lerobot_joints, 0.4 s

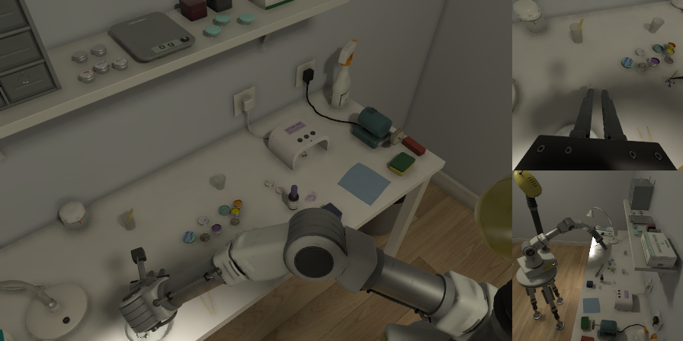R joints -79 65 22 66 103 -62 114, 172 677 45, 66 23 -72, 33 -94 0, 14. Torso joints 218. Camera -275 372 922, 68 10 -73, 14 -99 -1
{"j1.pos": -78.9, "j2.pos": 64.9, "j3.pos": 22.4, "j4.pos": 66.2, "j5.pos": 102.7, "j6.pos": -61.8, "j7.pos": 114.4, "grip.pos": 18, "t1.pos": 218.2}

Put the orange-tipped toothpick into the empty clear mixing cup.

{"j1.pos": -81.0, "j2.pos": 68.2, "j3.pos": 22.8, "j4.pos": 60.8, "j5.pos": 103.3, "j6.pos": -63.5, "j7.pos": 113.1, "grip.pos": 18, "t1.pos": 218.2}
